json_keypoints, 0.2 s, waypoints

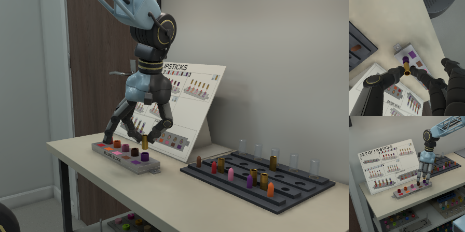R 530 165 92, 7 22 -97, -74 67 10, 9, tips 0 -17 174, 30 94 176, 0 15 177, -30 95 176. Camera -8 -517 327, 67 71 -21, 73 -69 0
{"arm": {"points": [522.4, 138.9, 208.6, 540.8, 155.2, 90.3, 519.7, 174.4, 93.1], "thumb": [0.0, -16.6, 174.4], "index": [30.3, 94.4, 175.7], "middle": [0.0, 15.4, 177.1], "ring": [-30.3, 95.0, 176.4]}}

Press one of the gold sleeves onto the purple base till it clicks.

{"arm": {"points": [522.2, 138.3, 197.3, 537.7, 158.3, 79.6, 522.9, 171.7, 81.6], "thumb": [0.0, 13.8, 157.4], "index": [30.3, 94.5, 175.6], "middle": [0.0, -32.5, 145.1], "ring": [-30.3, 94.6, 176.6]}}
